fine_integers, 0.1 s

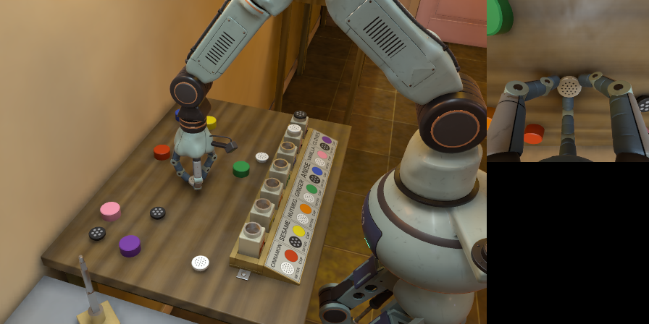R 479 -83 866, 0 1 -100, 71 71 0, 28, tips 0 -21 146, 21 12 146, -18 10 146. Base. Camera 351 750 1570, 1 -79 -61, -100 -5 4
47889,-8290,86636,-12031,-28979,-61,2821,0,-2109,14581,2130,1221,14569,-1789,1036,14578,0,0,0

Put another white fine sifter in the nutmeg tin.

46148,-7565,88236,-12031,-28984,-59,1339,0,-675,13960,196,170,13625,95,-17,13557,-18,-5,0
